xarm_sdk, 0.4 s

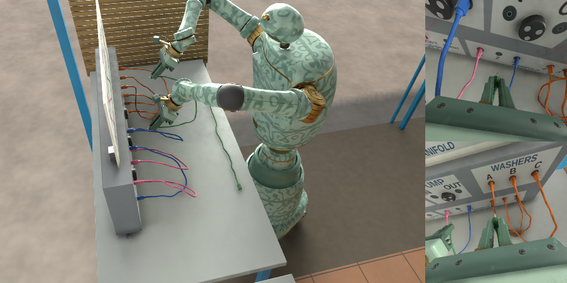R 568 -177 242, 64 -1 -77, 0 -100 1, 12. L 612 19 131, 63 0 -77, -1 -100 0, 12. Base. Camera 690 1123 1157, -20 -67 -71, -97 26 3
right.set_servo_cartesian([567.8, -177.5, 242.0, 179.5, -39.7, 0.3])
right.set_gripper_position(89)
left.set_servo_cartesian([611.8, 18.7, 131.1, -179.9, -39.2, -0.5])
left.set_gripper_position(89)
base.move(0.0, 0.0, 0.0)

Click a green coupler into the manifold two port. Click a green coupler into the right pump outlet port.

right.set_servo_cartesian([583.1, -176.6, 238.5, 179.5, -39.8, 0.3])
right.set_gripper_position(0)
left.set_servo_cartesian([644.8, 20.3, 86.0, -180.1, -39.4, -0.3])
left.set_gripper_position(0)
base.move(-0.1, 0.0, 0.0)
